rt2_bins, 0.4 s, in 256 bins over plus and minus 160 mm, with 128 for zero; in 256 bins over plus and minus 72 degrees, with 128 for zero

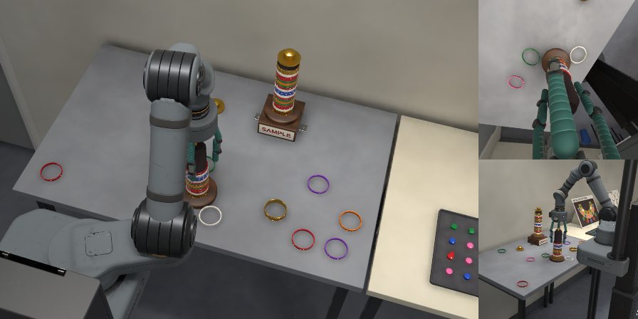R 448 -89 138, 0 0 -100, -43 -90 0, 76. Base. Camera -396 -417 1388, 57 15 -81, 29 -96 3

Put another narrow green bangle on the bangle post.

0 128 128 141 128 128 128 103 128 128 128
